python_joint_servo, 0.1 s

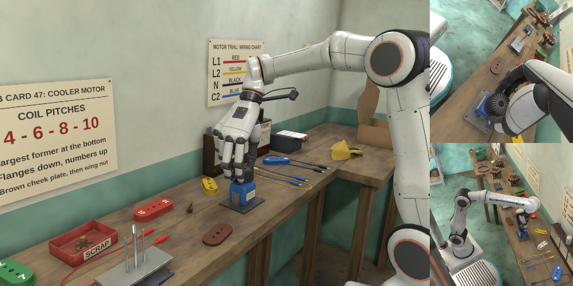R joints 39 13 90 -8 110 -154, 477 -230 103, -2 -12 -99, 25 96 -12, 54, tips 22 27 177, 34 103 178, 9 103 178, -14 57 94, -30 55 84. Torso joints 307. Camera 267 637 448, 31 -91 -29, -94 -33 2
arm.servo_j([0.683, 0.229, 1.569, -0.136, 1.913, -2.680])
arm.gripper.move(0.054)
arm.move_thumb(0.022, 0.027, 0.177)
arm.move_index(0.034, 0.103, 0.178)
arm.move_middle(0.009, 0.103, 0.178)
arm.move_ring(-0.014, 0.057, 0.094)
arm.move_little(-0.030, 0.055, 0.084)
torso.move(0.307)

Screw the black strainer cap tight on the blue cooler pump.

arm.servo_j([0.680, 0.232, 1.565, -0.145, 1.919, -2.682])
arm.gripper.move(0.050)
arm.move_thumb(0.022, 0.030, 0.176)
arm.move_index(0.033, 0.101, 0.177)
arm.move_middle(0.009, 0.102, 0.177)
arm.move_ring(-0.014, 0.057, 0.093)
